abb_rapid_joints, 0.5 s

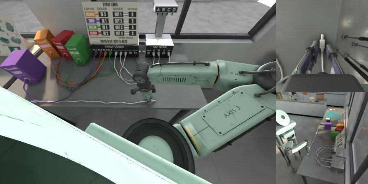R joints 47 108 -91 145 94 -87 160, 503 77 26, 11 -19 -98, -88 -48 0, 25. Torso joints 608. Base. Head 24 57. Camera 220 29 544, 50 22 -84, 41 -91 0
MoveAbsJ [46.6,107.8,-91.5,145.5,94.5,-86.5,159.7], vmax, fine, tool0;
g_MoveTo 25.1;
Set_torso [608.0];
Set_base [0.0,0.0,0.0];
Set_head [24.0,56.9];

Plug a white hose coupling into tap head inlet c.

MoveAbsJ [46.5,107.6,-92.1,145.5,93.7,-86.3,159.9], vmax, fine, tool0;
g_MoveTo 9.1;
Set_base [0.0,0.2,0.0];
Set_head [24.1,56.8];
